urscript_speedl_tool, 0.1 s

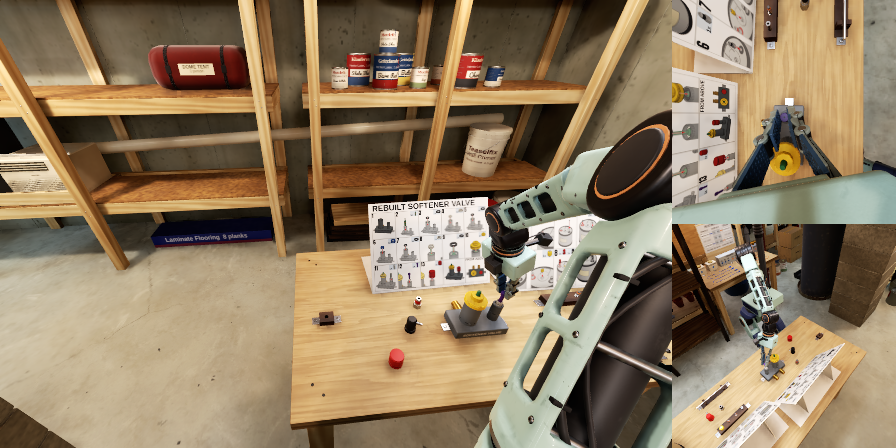R 458 546 500, 37 92 14, 35 0 -94, 13. Base. Camera 696, 0 56 83, 100 0 0

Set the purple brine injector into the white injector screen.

speedl(in_tool([-0.024, -0.001, 0.055, 0.00, 0.00, 0.00]), a=5)
rq_move(255)
set_base([0.000, 0.000, 0.00])
